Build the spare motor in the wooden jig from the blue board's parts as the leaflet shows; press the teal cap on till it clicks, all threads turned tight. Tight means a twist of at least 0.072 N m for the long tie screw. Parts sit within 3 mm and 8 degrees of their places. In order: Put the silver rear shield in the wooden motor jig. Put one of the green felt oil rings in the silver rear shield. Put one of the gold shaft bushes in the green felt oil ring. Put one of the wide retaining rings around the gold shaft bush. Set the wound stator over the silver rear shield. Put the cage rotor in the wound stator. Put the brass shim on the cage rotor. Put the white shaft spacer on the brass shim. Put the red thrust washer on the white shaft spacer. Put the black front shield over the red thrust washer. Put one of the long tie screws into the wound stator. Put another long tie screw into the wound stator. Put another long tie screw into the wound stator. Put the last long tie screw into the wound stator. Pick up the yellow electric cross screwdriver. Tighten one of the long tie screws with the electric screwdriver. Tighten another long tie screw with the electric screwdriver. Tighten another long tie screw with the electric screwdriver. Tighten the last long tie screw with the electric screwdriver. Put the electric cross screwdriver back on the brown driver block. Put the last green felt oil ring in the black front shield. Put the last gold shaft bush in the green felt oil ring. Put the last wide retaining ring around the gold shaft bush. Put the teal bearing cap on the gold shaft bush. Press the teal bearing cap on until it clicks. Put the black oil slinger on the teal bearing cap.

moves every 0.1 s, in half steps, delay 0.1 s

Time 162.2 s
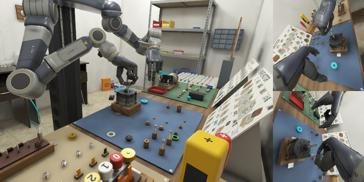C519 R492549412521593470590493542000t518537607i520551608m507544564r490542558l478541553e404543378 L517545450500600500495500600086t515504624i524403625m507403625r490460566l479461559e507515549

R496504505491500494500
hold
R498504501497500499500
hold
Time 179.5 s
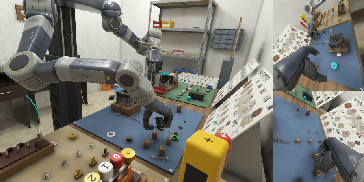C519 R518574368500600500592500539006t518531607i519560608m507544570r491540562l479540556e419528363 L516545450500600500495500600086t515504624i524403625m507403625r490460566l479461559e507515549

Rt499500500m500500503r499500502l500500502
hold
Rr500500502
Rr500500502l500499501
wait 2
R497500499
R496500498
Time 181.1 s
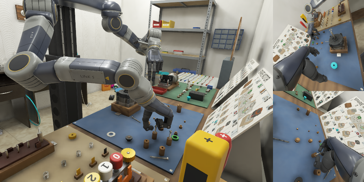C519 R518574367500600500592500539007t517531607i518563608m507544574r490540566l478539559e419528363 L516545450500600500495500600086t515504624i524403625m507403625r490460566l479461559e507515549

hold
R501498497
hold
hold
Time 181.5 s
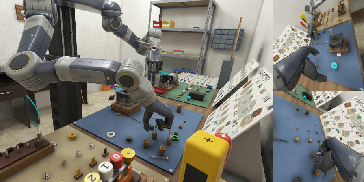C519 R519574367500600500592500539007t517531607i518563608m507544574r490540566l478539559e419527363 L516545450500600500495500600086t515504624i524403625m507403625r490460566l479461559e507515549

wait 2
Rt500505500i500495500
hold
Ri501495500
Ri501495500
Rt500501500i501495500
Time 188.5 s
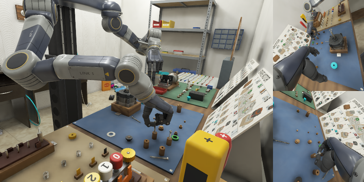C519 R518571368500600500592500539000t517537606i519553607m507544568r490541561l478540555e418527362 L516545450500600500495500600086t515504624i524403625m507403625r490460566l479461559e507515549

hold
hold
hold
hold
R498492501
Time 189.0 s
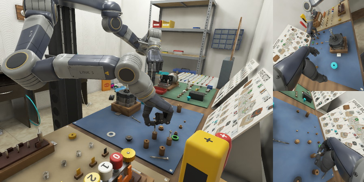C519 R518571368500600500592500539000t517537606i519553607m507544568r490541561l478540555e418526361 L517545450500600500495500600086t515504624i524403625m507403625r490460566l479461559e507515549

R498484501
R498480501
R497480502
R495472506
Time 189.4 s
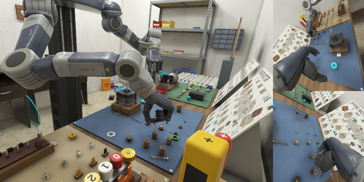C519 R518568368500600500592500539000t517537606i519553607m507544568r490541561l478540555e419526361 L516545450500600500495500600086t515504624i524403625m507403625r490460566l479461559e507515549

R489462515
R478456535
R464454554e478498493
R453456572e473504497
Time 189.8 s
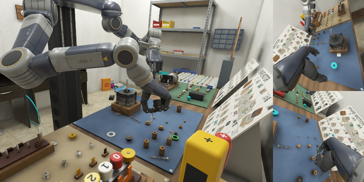C519 R515559373500600500592500539000t517537606i519553607m507544568r490541561l478540555e417525360 L517545450500600500495500600086t515504624i524403625m507403625r490460566l479461559e507515549

R448460583e475510503
R447466588e479514508
R447470588e484514509
R446476586e488516511
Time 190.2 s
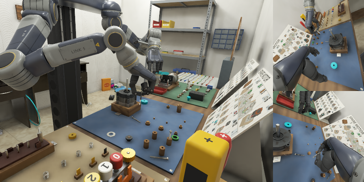C519 R504551391501600500592500539000t517537606i519553607m507544568r490541561l478540555e411527360 L516545450500600500495500600086t515504624i524403625m507403625r490460566l479461559e506515549

R446482584e492516513
R454488574e496514512
R462496558e498512511
R476504539e497512509
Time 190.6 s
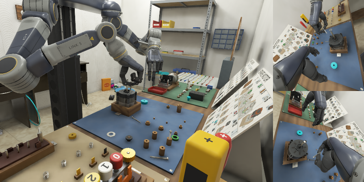C519 R493548408500600500592500539000t517537606i519553607m507544568r490541561l478540555e409530363 L516545450500600500495500600086t515504624i524403625m507403625r490460566l479461559e507515549

R486508522e496510508
R492506510e498506504
Re500502500
hold
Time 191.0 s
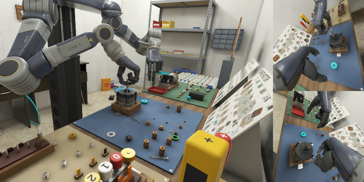C519 R491549412500600500592500539000t517537606i519553607m507544568r490541561l478540555e408533365 L517545450500600500495500600086t515504624i524403625m507403625r490460566l479461559e507515549

hold
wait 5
R498500501507500495500
R500500500514500493500
R500498500516500491500
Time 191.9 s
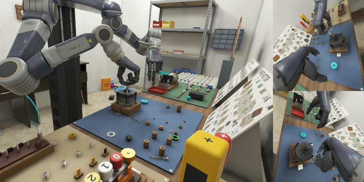C519 R491549412502600503592497539000t517537606i519553607m507544568r490541561l478540555e407533365 L517545450500600500495500600086t515504624i524403625m507403625r490460566l479461559e507515549

R500498500514500493500
R500500500509500496500
R500500500503500498500
hold
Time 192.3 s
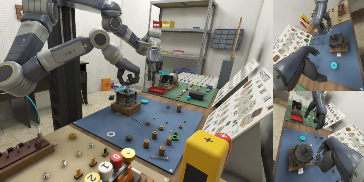C519 R492549412506599512592490539000t517537606i519553607m507544568r490541561l478540555e402537369 L516545450500600500495500600086t515504624i524403625m507403625r490460566l479461559e507515549

hold
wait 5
R498504501
R497508499
R497508499
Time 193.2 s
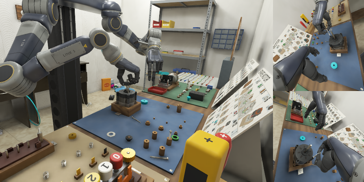C519 R492550412506599512592489539000t517537606i519553607m507544568r490541561l478540555e401537369 L517545450500600500495500600086t515504624i524403625m507403625r490460566l479461559e507515549

hold
R498502501
R498504501
R497504499
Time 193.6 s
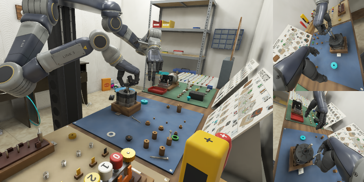C519 R492551412506599512592489539000t517537606i519553607m507544568r490541561l478540555e401538370 L516545450500600500495500600086t515504624i524403625m507403625r490460566l479461559e507515549

R497504499
R498506501
R498506501
hold
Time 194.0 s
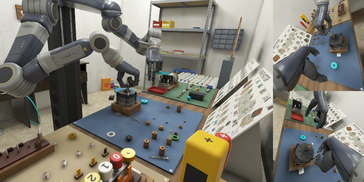C519 R492552412506599512592489539000t517537606i519553607m507544568r490541561l478540555e400538370 L516545450500600500495500600086t515504624i524403625m507403625r490460566l479461559e507515549

hold
hold
R497508499
R497516499
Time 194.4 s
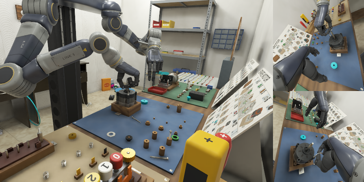C519 R492553412506599512592489539000t517537606i519553607m507544568r490541561l478540555e400538371 L517545450500600500495500600086t515504624i524403625m507403625r490460566l479461559e507515549

R498518501
R498518501
R498516501
R497514499
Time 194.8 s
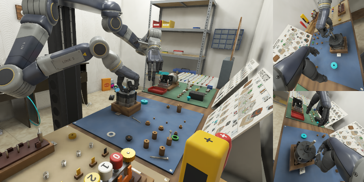C519 R492557412506599512592489539000t517537606i519553607m507544568r490541561l478540555e398540373 L516545450500600500495500600086t515504624i524403625m507403625r490460566l479461559e507515549

R497508499
hold
R498500501
hold
hold
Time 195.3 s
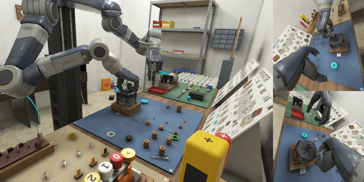C519 R492559412506599512592489539000t517537606i519553607m507544568r490541561l478540555e397541374 L516545450500600500495500600086t515504624i524403625m507403625r490460566l479461559e507515549

hold
Ri500499500
Rt500501500i500499500
Rt500498500i500502500
Rt500497500i500503499
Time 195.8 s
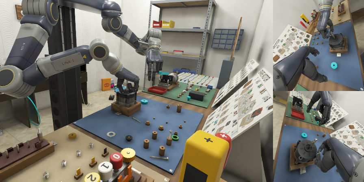C519 R492559412506599512592489539000t517537606i519553608m507544568r490541561l478540555e397541374 L516545450500600500495500600086t515504624i524403625m507403625r490460566l479461559e507515549

Rt500495501i499504500
Rt500493500i499509500m500500502r500500501l500500501
Rt500496500r500500502l500499502
Rm499500502r500499503l501499503
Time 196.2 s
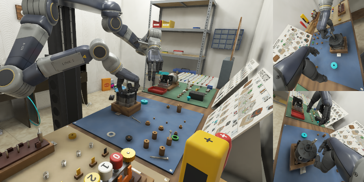C519 R492559412506599512592489539007t517530606i518561607m507544569r490541561l478540556e397541374 L516545450500600500495500600086t515504624i524403625m507403625r490460566l479461559e507515549

Rm499500504r500499503
Rl500500502
Rr500500502
Rm500500501l500500501
Rm500500501
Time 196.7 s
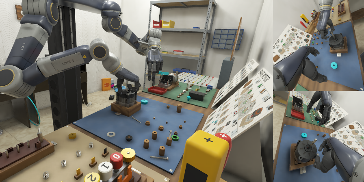C519 R492559412506599512592489539009t517530606i518564607m506544573r491540566l478539559e397541374 L517545450500600500495500600086t515504624i524403625m507403625r490460566l479461559e507515549

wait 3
R499492498
R501480497
R509474484500498500500e521478471
R524480464498496501500
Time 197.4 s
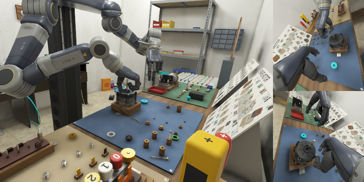C519 R492556412506599512591489539009t517530606i518564607m506544574r491540566l479539559e398540373 L516545450500600500495500600086t515504624i524403625m507403625r490460566l479461559e507515549

R540486445496494501500
R551490433496494501500
R555496425494494502500
R556500422494494502500
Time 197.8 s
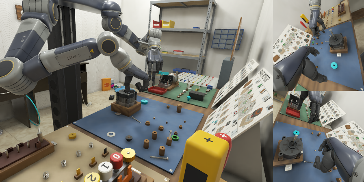C519 R502553399505599510590492543009t517530606i518564607m506544574r491540566l479539559e405533365 L517545450500600500495500600086t515504624i524403625m507403625r490460566l479461559e507515549

R557502421496494501500
R557506421496492501500e548458479
R556512422494492502500e551458482
R556516422494494502500e555464491
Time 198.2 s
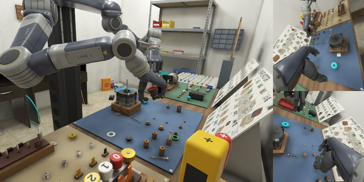C519 R515555381502600506587495549009t517530606i518564607m506544574r491540566l479539559e416524359 L516545450500600500495500600086t515504624i524403625m507403625r490460566l479461559e507515549

R555522425494494502500e558468499
R551528430494494499500e558472506
R541534443494496499500e551478511
R528538459496496501500
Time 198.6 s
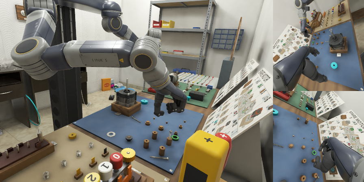C519 R527560365501600503585498553009t517530606i518564607m506544574r491540566l479539559e428517358 L517545450500600500495500600086t515504624i524403625m507403625r490460566l479461559e507515549

R516534474496496501500
R506526488
R501516494
R497508499
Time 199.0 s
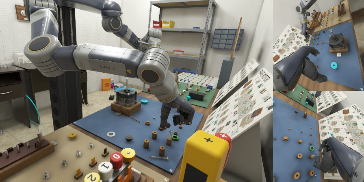C519 R530567360500600501584500555009t517530606i518564607m506544574r491540566l479539559e435515361 L517545450500600500495500600086t515504624i524403625m507403625r490460566l479461559e506515549

hold
hold
hold
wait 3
R497512502
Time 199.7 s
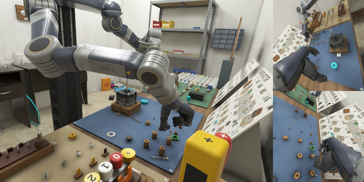C519 R530568360500600500584500555009t517530606i518564607m506544574r491540566l479539559e435516361 L517545450500600500495500600086t515504624i524403625m507403625r490460566l479461559e506515549

R497526502
R496530501
R497524499
R497514499
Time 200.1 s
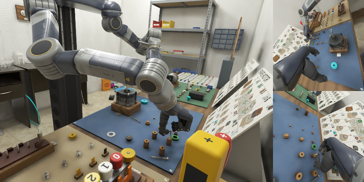C519 R530573360500600500584500555009t517530606i518564607m506544574r491540566l479539559e435517362 L517545450500600500495500600086t515504624i524403625m507403625r490460566l479461559e506515549

hold
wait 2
Rt500505500i500496500
R498498501
Ri500496500
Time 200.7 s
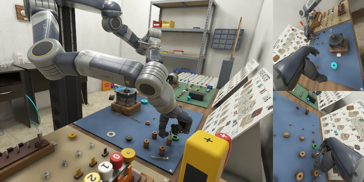C519 R530574360500600500584500555007t517531606i518563607m506544574r491540566l479539559e435518363 L516545450500600500495500600086t515504624i524403625m507403625r490460566l479461559e506515549

Ri500495500
Rt500501500
Rt500502500i500495500
Rt500502500i500495500
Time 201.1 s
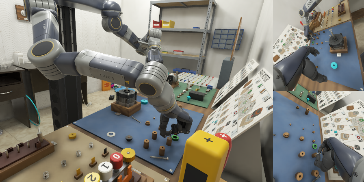C519 R530574360500600500584500555001t517535606i518558608m506544574r491540566l479539559e435518363 L517545450500600500495500600086t515504624i524403625m507403625r490460566l479461559e506515549

Rt500503500i500495500
Rt500501500i500499500
Rt500500499i500498499m500500499r500500499l500500499
Ri501498498m500500497r500500498l500500498
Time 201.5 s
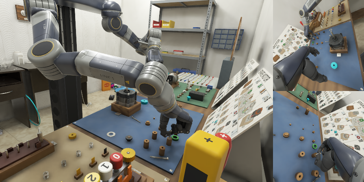C519 R530574360500600500584500555000t517537607i519554609m506543574r491540566l479539559e435518363 L517545450500600500495500600086t515504624i524403625m507403625r490460566l479461559e506515549

Rt501502498i501497498r500500497l500500497
Rt501503499m500500497
Rm500500497r499501498l501501498
Ri500498500r499501498
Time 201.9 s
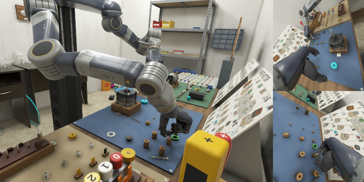C519 R530574360500600500584500555000t518536606i519553607m506544571r491540563l478539557e435518363 L517545450500600500495500600086t515504624i524403625m507403625r490460566l479461559e506515549

Rl500501499
hold
Ri500498499
hold
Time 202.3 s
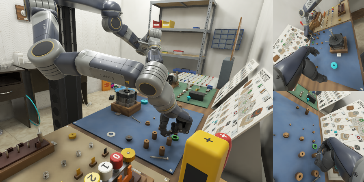C519 R530574360500600500584500555000t518537606i519553608m506544569r490541561l478540555e435518363 L517545450500600500495500600086t515504624i524403625m507403625r490460566l479461559e506515549

hold
R497490499
R497482499
R497480499
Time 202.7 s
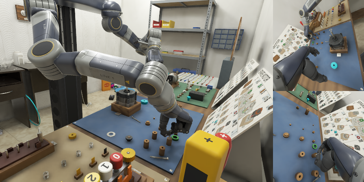C519 R530574360500600500584500555000t518537606i519553608m506544569r490541561l478540555e435518363 L517545450500600500495500600086t515504624i524403625m507403625r490460566l479461559e506515549

R496482501
R497488499
R498494501
hold
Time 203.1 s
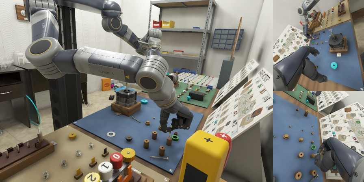C519 R530571360500600500584500555000t518537606i519553608m506544569r490541561l478540555e435517362 L516545450500600500495500600086t515504624i524403625m507403625r490460566l479461559e506515549

hold
hold
R497492499
R497484499
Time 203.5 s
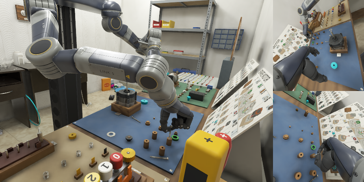C519 R530570360500600500584500555000t518537606i519553608m506544569r490541561l478540555e435517362 L517545450500600500495500600086t515504624i524403625m507403625r490460566l479461559e506515549

R497482499
R497482502
R495472506
R490462514500498500500e491488487
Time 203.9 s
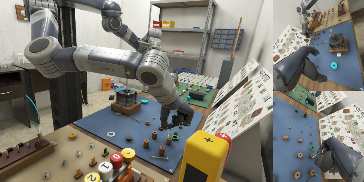C519 R530567360500600500584500555000t518537606i519553608m506544569r490541561l478540555e435516361 L516545450500600500495500600086t515504624i524403625m507403625r490460566l479461559e506515549

R481454528
R474446543502498499500
R464438557
R458436566503498498500
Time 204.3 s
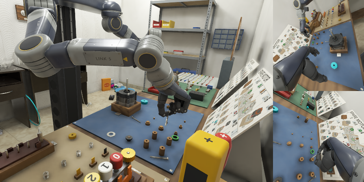C519 R527558366501600500583499556000t518537606i519553608m506544569r490541561l478540555e430515358 L517545450500600500495500600086t515504624i524403625m507403625r490460566l479461559e507515549

R455438572e469500487
R455442575502496499500
R453444576502496499500
R451448577503498498500
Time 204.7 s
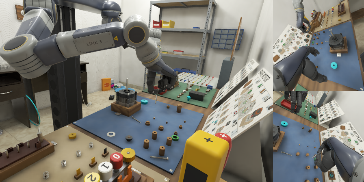C519 R518544381503600501582497557000t518537606i519553608m506544569r490541561l478540555e423516355 L516545450500600500495500600086t515504624i524403625m507403625r490460566l479461559e507515549

R451452577503498498500
R451456580502496499500e495496496
R450460583502496499500e499494496
R449466584503498498500e502498499
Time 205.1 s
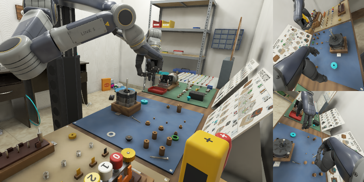C519 R507533398504600503581495558000t518537606i519553608m506544569r490541561l478540555e420516355 L516545450500600500495500600086t515504624i524403625m507403625r490460566l479461559e507515549

R447476588503498498500e505504504
R447488588e510508508
R447508585502496499500e506518513
R451528580503496498500e498530518
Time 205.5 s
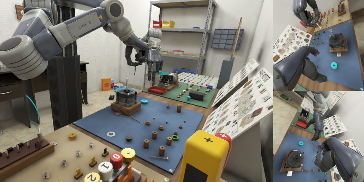C519 R496528417506600504580493559000t518537606i519553608m506544569r490541561l478540555e421517355 L516545450500600500495500600086t515504624i524403625m507403625r490460566l479461559e507515549

R460552565e483544524
R470570548502498499500e468550527
R481570528502498499500e459546526
R489560512502498499500e460538520
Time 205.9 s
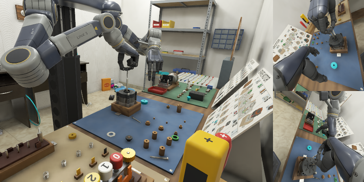C519 R488539431507600506579491561000t518537606i519553608m506544569r490541561l478540555e418525360 L517545450500600500495500600086t515504624i524403625m507403625r490460566l479461559e507515549

R495544503e470524513
R497528502e481514508
R498512501e491506501
R497504499501500497500
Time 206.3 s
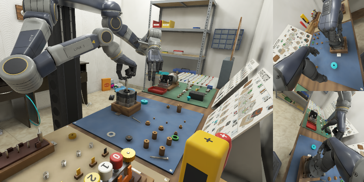C519 R487549433507600507578490562000t518537606i519553608m506544569r490541561l478540555e411531364 L517545450500600500495500600086t515504624i524403625m507403625r490460566l479461559e507515549

R497500499
hold
hold
hold
hold
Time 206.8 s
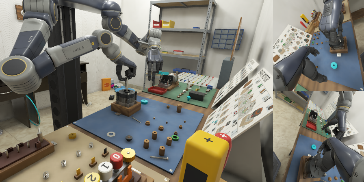C519 R487550433509599507578489561000t518537606i519553608m506544569r490541561l478540555e410532364 L517545450500600500495500600086t515504624i524403625m507403625r490460566l479461559e507515549

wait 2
R500502500503500501500
R500504500508500502500
R499504498
R497504499
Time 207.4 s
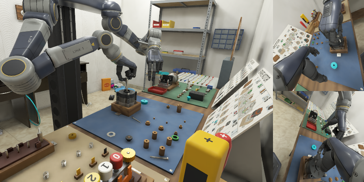C519 R487550433508599510578488561000t518537606i519553608m506544569r490541561l478540555e409532365 L517545450500600500495500600086t515504624i524403625m507403625r490460566l479461559e507515549

R498504501
R498504501
R497504499
R497504499
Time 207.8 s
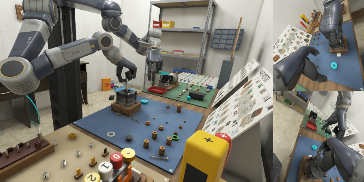C519 R487551433508599510578487561000t518537606i519553608m506544569r490541561l478540555e408533365 L517545450500600500495500600086t515504624i524403625m507403625r490460566l479461559e507515549

R498506501
R498506501
hold
R497500499
